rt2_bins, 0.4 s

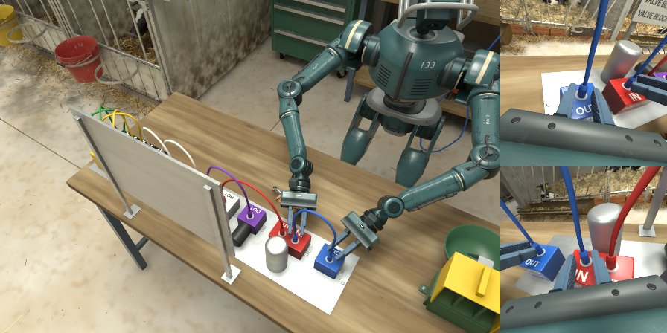R 744 -69 905, 84 39 -39, 42 -91 1, 27. L 745 61 906, 83 -40 -40, -43 -90 0, 27. Base. Camera 1263 180 1889, -51 -40 -76, -56 83 -6

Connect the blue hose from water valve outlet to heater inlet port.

0 75 97 146 122 143 128 100 74 159 146 134 142 129 100 128 128 128
